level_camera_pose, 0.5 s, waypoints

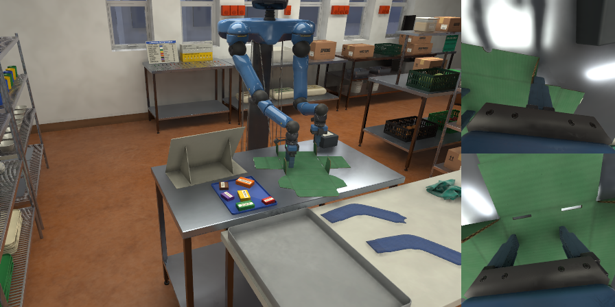R 363 912 1836, 0 100 0, -6 0 100, 83. L 557 855 1988, 1 100 0, 100 -1 5, 0. Base. Camera 927, 1 42 91, 100 -2 0
R591728709500600500494500600083 L639714747501600500600499505000 B500500500

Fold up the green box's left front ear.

R591732709500600500494500600083 L628725746500600500600500505001
